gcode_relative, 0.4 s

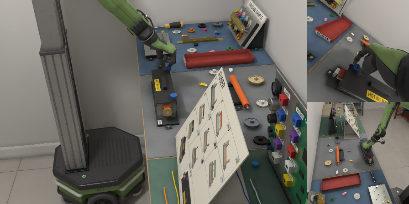R 365 -385 100, -1 2 -100, 100 -6 -1, 0, tips 2 38 124, 28 61 125, 6 44 70, -10 41 62. Base. Camera 158 -1817 843, 8 84 -53, 99 -14 -6

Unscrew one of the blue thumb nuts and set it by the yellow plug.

G91 G1 X0.0 Y0.0 Z0.0 A0.0 B0.0 C0.0 S10.8
M100 (thumb) 6.2 -8.5 -0.1
M100 (index) -6.2 8.7 -0.1
